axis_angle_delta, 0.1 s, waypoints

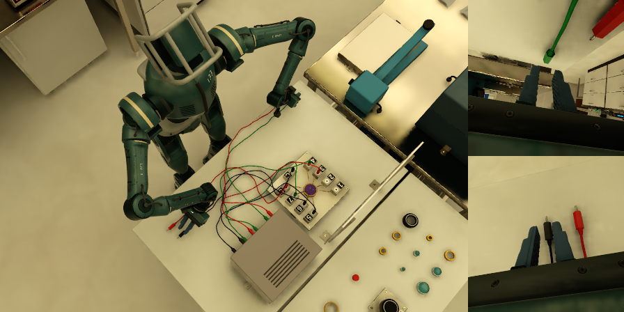R 373 -348 46, 4 -74 -67, -100 -5 0, 20. L 261 442 44, -1 74 -67, -100 -3 -1, 20. Base. Camera 786 -447 1783, -27 25 -93, 69 72 -1

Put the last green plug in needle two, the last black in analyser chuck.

right position: 0.2 -1.1 -1.8; rotation: -0.01 0.00 -1.00 2.4
left position: 0.0 1.3 -1.7; rotation: -0.06 0.04 1.00 0.9
base: 0.1 0.0 0.0
